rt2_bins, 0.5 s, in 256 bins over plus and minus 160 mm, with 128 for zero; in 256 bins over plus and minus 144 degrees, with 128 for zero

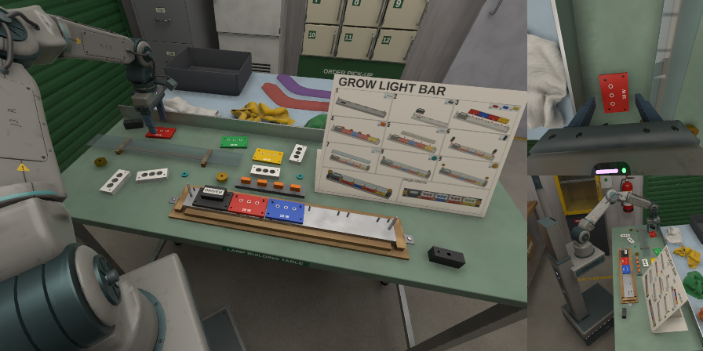R 660 -195 43, 0 0 -100, -82 57 0, 72. Base. Camera -132 -162 509, 62 -35 -71, -48 -88 1

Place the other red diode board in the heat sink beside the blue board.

0 128 128 123 128 128 128 88 128 128 128
